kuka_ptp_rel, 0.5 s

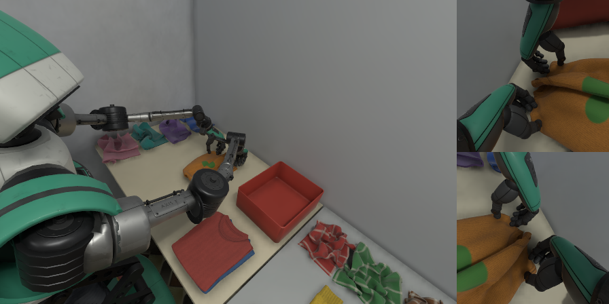R joints 80 5 -80 43 68 -54 6, 661 7 18, -12 -8 -99, 83 53 -14, 25, tips 14 27 124, 21 66 125, 4 67 125, -12 67 122, -28 69 109. L joints 67 24 -57 59 60 -63 -7, 652 135 19, -13 8 -99, -82 55 15, 25, tips 15 -27 124, 21 -66 126, 4 -67 125, -12 -68 121, -28 -69 110. Torso joints 230. Base. Camera 110 -499 707, 55 54 -63, 74 -67 8

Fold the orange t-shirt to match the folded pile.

R: PTP_REL {A1 -0.10, A2 0.36, A3 -0.03, A4 0.60, A5 -0.17, A6 -0.03, A7 0.29}
R: GRIP(10.4)
R: SET_thumb({thumb_x 1.4, thumb_y 13.9, thumb_z -3.5})
R: SET_index({index_x -0.1, index_y -7.2, index_z -1.9})
R: SET_middle({middle_x 0.0, middle_y -3.6, middle_z -1.0})
R: SET_ring({ring_x 0.0, ring_y -4.3, ring_z 0.7})
R: SET_little({little_x -0.1, little_y -6.2, little_z 0.0})
L: PTP_REL {A1 -0.23, A2 0.13, A3 0.02, A4 0.07, A5 -0.02, A6 0.19, A7 -0.08}
L: GRIP(10.0)
L: SET_thumb({thumb_x 0.9, thumb_y -14.9, thumb_z -4.1})
L: SET_index({index_x 0.0, index_y 7.0, index_z -2.1})
L: SET_middle({middle_x 0.0, middle_y 3.0, middle_z -1.7})
L: SET_ring({ring_x 0.0, ring_y 5.4, ring_z 0.0})
L: SET_little({little_x -0.1, little_y 5.8, little_z 0.0})
